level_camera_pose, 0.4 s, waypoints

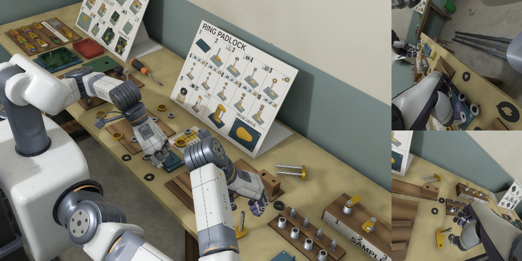R 128 840 722, 0 100 0, 98 0 19, 30, tips 15 24 124, 21 69 125, 4 69 125, -12 70 122, -28 72 109. L -105 927 973, 25 93 26, -46 -12 88, 19, tips 17 -23 106, 17 -71 108, 6 -43 75, -10 -40 66, -22 -39 59. Base. Camera 952, 1 64 77, 100 -1 0
R532710430500600500598500519030t500500500i500500500m500500500r500500500l500500500 L474732493525593526454488588019t500500500i500500500m500500500r500500500l500500500 B500500500

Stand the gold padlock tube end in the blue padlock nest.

R532710430500600500598500519029m500499500l500499500 L473738494526593527454488588019t500500499r500500501
